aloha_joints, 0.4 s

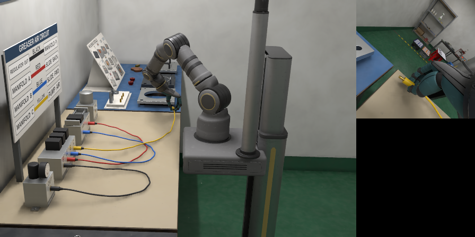R joints 33 41 -25 93 -18 70 135, 223 -378 861, -2 -7 -100, -100 -1 2, 7, tips 12 29 105, 21 48 106, 5 48 105. Torso joints 518. Base. Camera 195 1596 1558, 0 -94 -35, -100 -1 3
[0.578, 0.713, -0.431, 1.621, -0.317, 1.222, 2.360, 0.08, 0.012, 0.029, 0.105, 0.021, 0.048, 0.106, 0.005, 0.048, 0.105, 0.518, 0.000, 0.000, 0.000]

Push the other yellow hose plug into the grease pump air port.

[0.464, 0.617, -0.353, 1.617, -0.439, 1.237, 2.264, 0.00, 0.016, 0.053, 0.095, 0.018, 0.035, 0.100, 0.004, 0.038, 0.100, 0.519, 0.000, 0.000, 0.000]
